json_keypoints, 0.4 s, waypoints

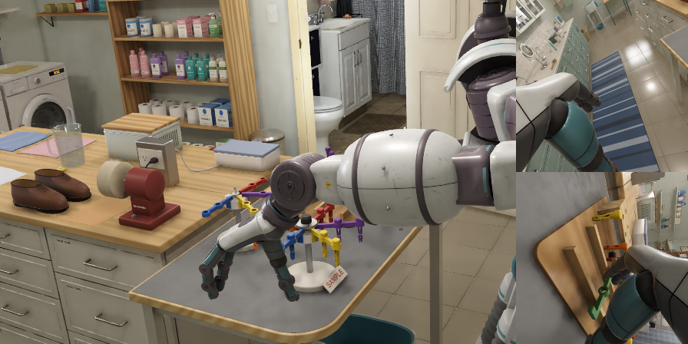R 448 -462 69, -16 -68 -72, 98 -20 -2, 119, tips 22 -13 152, 30 128 154, 5 129 155. L 423 601 335, 0 0 -100, -100 0 0, 119, tips 21 14 152, 30 -130 154, 6 -130 154. Base. Camera 2 1582 952, 35 -87 -35, -94 -33 -9
{"right": {"points": [466.9, -380.5, 155.3, 379.8, -448.0, 71.1, 515.9, -476.2, 67.8], "thumb": [21.6, -13.0, 152.1], "index": [29.6, 128.0, 153.8], "middle": [5.4, 129.0, 154.7]}, "left": {"points": [423.2, 600.9, 454.9, 353.6, 600.9, 335.0, 492.6, 601.0, 334.8], "thumb": [21.5, 13.6, 151.9], "index": [29.9, -129.7, 153.6], "middle": [5.8, -130.2, 154.5]}, "base": [0.0, 0.0, 0.000]}

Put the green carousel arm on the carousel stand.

{"right": {"points": [479.5, -416.3, 182.0, 413.9, -488.1, 92.9, 520.2, -472.3, 69.6], "thumb": [21.8, 2.8, 153.3], "index": [29.5, 110.0, 154.7], "middle": [5.4, 111.0, 154.7]}, "left": {"points": [423.1, 600.9, 455.2, 353.6, 601.0, 335.2, 492.6, 601.0, 335.1]}}
